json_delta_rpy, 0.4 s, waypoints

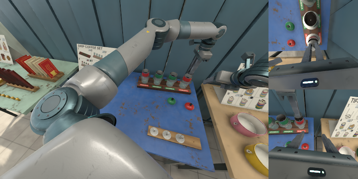R 702 -22 219, 58 24 -78, 38 -92 1, 79. L 787 128 184, 0 0 -100, 80 59 0, 15. Base. Head 44 49. Camera 113 54 595, 47 46 -75, 70 -72 0

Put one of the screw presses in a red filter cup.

{"right": {"position": {"x": 37.7, "y": 136.3, "z": -63.7}, "rotation": {"roll": 8.7, "pitch": -19.0, "yaw": -5.6}}, "left": {"position": {"x": 0.1, "y": 0.9, "z": 0.2}, "grip": 0.00}, "base": {"forward": -0.1, "left": 0.0, "turn_left": 0.0}}
